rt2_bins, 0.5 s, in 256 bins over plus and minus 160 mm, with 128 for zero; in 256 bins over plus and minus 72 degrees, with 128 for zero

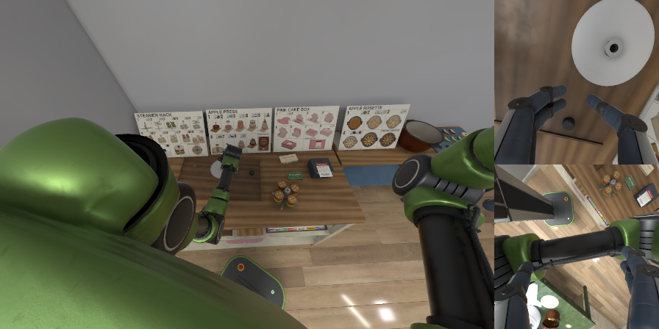R 274 -202 1500, 0 0 -100, 100 0 0, 126, tips 0 -75 146, 12 74 147, -12 74 147. L 531 417 877, 0 0 -100, 73 68 -1, 29, tips 0 24 145, 12 -22 146, -12 -22 146. Base. Head 33 54. Camera 96 40 1706, 49 32 -81, 54 -84 0

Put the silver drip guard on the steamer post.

0 128 129 128 128 128 128 0 128 128 128 128 128 128 128 128 128 122 186 118 128 128 138 196 128 128 128 128 128 128 128 128 128 128 128 128 128 128
